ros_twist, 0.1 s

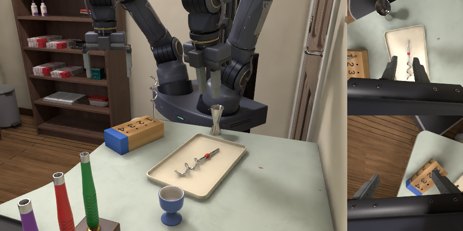R 466 85 986, 0 0 -100, -85 53 0, 110. L 329 389 986, -19 -4 -98, -13 99 -1, 32. Camera 808 924 1216, -53 -76 -39, -82 57 0

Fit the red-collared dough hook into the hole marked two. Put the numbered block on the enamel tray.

right_twist: {linear: {x: 0.029, y: 0.061, z: -0.046}, angular: {x: -0.07, y: 0.03, z: 1.12}}
right_gripper: {position: 0.110}
left_twist: {linear: {x: 0.071, y: 0.031, z: -0.110}, angular: {x: -0.02, y: 0.20, z: 0.14}}
left_gripper: {position: 0.032}
